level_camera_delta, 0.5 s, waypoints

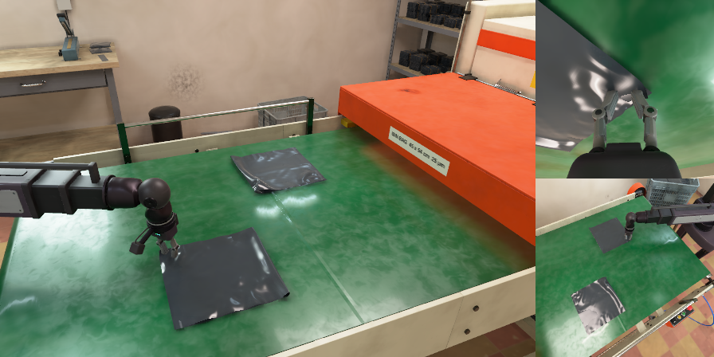R -255 695 805, 3 99 11, -91 -1 41, 25. Camera 1530, 0 51 86, 100 0 0

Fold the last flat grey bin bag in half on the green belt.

R490500504500500500510
